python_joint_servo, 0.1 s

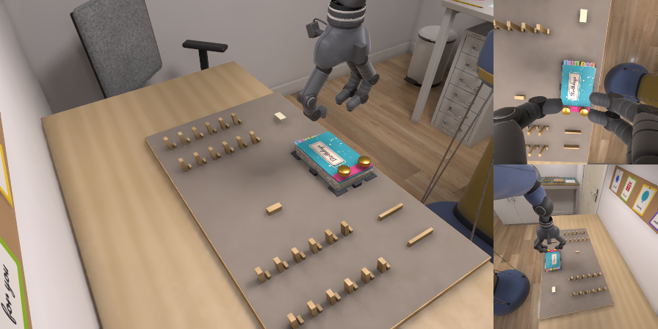R joints 123 30 -118 110 -71 24 -15, 713 -129 156, -2 0 -100, -100 -3 2, 40, tips 0 -32 158, 15 30 160, -15 31 160. Torso joints 618. Base. Camera 1160 328 571, -35 -66 -67, -87 50 -3
arm.servo_j([2.154, 0.521, -2.062, 1.922, -1.243, 0.424, -0.260])
arm.gripper.move(0.040)
arm.move_thumb(0.000, -0.032, 0.158)
arm.move_index(0.015, 0.030, 0.160)
arm.move_middle(-0.015, 0.031, 0.160)
torso.move(0.618)
base.move(0.000, 0.000, 0.000)

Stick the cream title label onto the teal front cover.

finish()
